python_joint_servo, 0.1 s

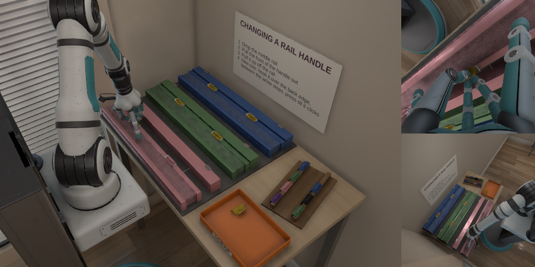R joints -55 31 116 -8 30 61, 355 387 18, 9 0 -100, 100 0 9, 0, tips 0 -7 145, 105 -34 136, 6 6 147, -5 6 147, -106 -35 135. Torso joints 749. Base. Camera -37 -654 942, 41 60 -68, 81 -58 -3
arm.servo_j([-0.954, 0.543, 2.018, -0.138, 0.530, 1.066])
arm.gripper.move(0.000)
arm.move_thumb(0.000, -0.007, 0.145)
arm.move_index(0.105, -0.034, 0.136)
arm.move_middle(0.006, 0.006, 0.147)
arm.move_ring(-0.005, 0.006, 0.147)
arm.move_little(-0.106, -0.035, 0.135)
torso.move(0.749)
base.move(0.000, 0.000, 0.000)

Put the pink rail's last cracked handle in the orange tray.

arm.servo_j([-0.952, 0.524, 2.020, -0.130, 0.544, 1.057])
arm.gripper.move(0.034)
arm.move_thumb(0.000, 0.024, 0.118)
arm.move_index(0.100, -0.032, 0.140)
arm.move_middle(-0.014, -0.020, 0.120)
arm.move_ring(0.016, -0.021, 0.119)
arm.move_little(-0.100, -0.033, 0.139)
